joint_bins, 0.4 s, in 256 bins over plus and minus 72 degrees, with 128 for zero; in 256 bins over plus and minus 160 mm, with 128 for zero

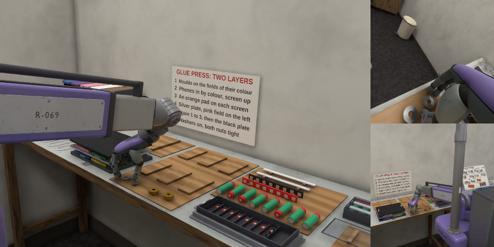R joints -9 79 129 36 -94 -113, 569 190 820, -2 3 -100, -50 87 4, 33, tips 15 24 122, 24 72 123, 6 72 123, -9 31 79, -18 32 71. Torso joints 633. Base. Camera 0 -559 1237, 71 65 -27, 68 -74 2

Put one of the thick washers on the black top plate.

128 128 128 128 128 128 61 128 132 128 128 122 128 128 123 128 128 128 128 128 128 128 128 128 128 128
